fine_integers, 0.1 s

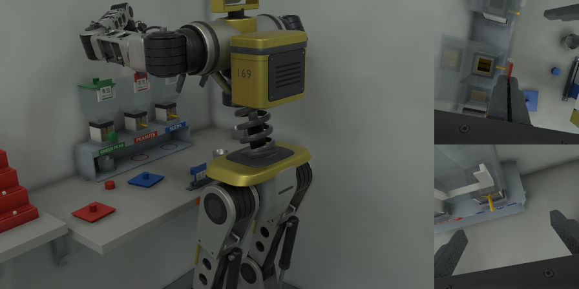R 509 -230 255, 49 3 -87, 6 -100 0, 110. L 550 -43 329, 3 -26 -96, -99 -11 0, 2. Base. Camera -812 870 610, 70 -64 -32, -69 -73 -4
50868,-23012,25519,-30258,-864,-7885,10972,55020,-4250,32875,21973,-19670,2975,171,0,0,0

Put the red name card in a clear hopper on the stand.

50308,-22583,25224,-30264,-1423,-7733,6972,55048,-4237,32769,21974,-19670,2970,1871,1,-2,-2
